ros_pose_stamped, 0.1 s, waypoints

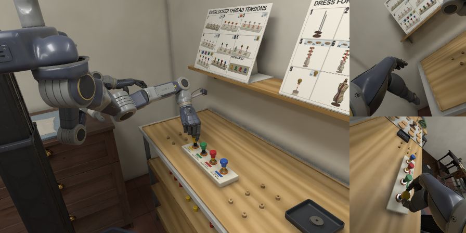R 522 -38 86, 1 0 -100, -17 -99 0, 12, tips 15 29 124, 15 66 125, 6 45 62, -10 42 56, -22 41 51. L 398 352 201, 50 0 -87, -87 0 -50, 96, tips 15 12 123, 21 -106 124, 4 -106 125, -13 -107 122, -28 -104 102. Base. Camera 93 -819 589, 36 84 -41, 90 -43 -8
right_pose: {position: {x: 0.5216, y: -0.0380, z: 0.0855}, orientation: {x: -0.996, y: 0.084, z: -0.004, w: 0.001}}
right_gripper: {position: 0.0119}
right_thumb: {thumb_x: 0.0146, thumb_y: 0.0285, thumb_z: 0.1238}
right_index: {index_x: 0.0153, index_y: 0.0655, index_z: 0.1252}
right_middle: {middle_x: 0.0063, middle_y: 0.0453, middle_z: 0.0623}
right_ring: {ring_x: -0.0101, ring_y: 0.0424, ring_z: 0.0561}
right_little: {little_x: -0.0219, little_y: 0.0413, little_z: 0.0509}
left_pose: {position: {x: 0.3985, y: 0.3520, z: 0.2011}, orientation: {x: -0.682, y: 0.684, z: -0.184, w: 0.181}}
left_gripper: {position: 0.0960}
left_thumb: {thumb_x: 0.0150, thumb_y: 0.0120, thumb_z: 0.1231}
left_index: {index_x: 0.0211, index_y: -0.1057, index_z: 0.1242}
left_middle: {middle_x: 0.0040, middle_y: -0.1062, middle_z: 0.1253}
left_ring: {ring_x: -0.0125, ring_y: -0.1069, ring_z: 0.1216}
left_little: {little_x: -0.0282, little_y: -0.1044, little_z: 0.1022}
base: {forward: 0.0000, left: 0.0000, turn_left: 0.000}

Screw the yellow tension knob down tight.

right_pose: {position: {x: 0.5220, y: -0.0377, z: 0.0869}, orientation: {x: -0.952, y: 0.307, z: 0.001, w: 0.000}}
right_gripper: {position: 0.0000}
right_thumb: {thumb_x: 0.0163, thumb_y: 0.0438, thumb_z: 0.1192}
right_index: {index_x: 0.0176, index_y: 0.0498, index_z: 0.1200}
right_middle: {middle_x: 0.0063, middle_y: 0.0449, middle_z: 0.0625}
right_ring: {ring_x: -0.0096, ring_y: 0.0411, ring_z: 0.0572}
right_little: {little_x: -0.0215, little_y: 0.0413, little_z: 0.0509}
left_pose: {position: {x: 0.3987, y: 0.3520, z: 0.2009}, orientation: {x: -0.683, y: 0.685, z: -0.180, w: 0.179}}
base: {forward: -0.0004, left: 0.0001, turn_left: 0.000}
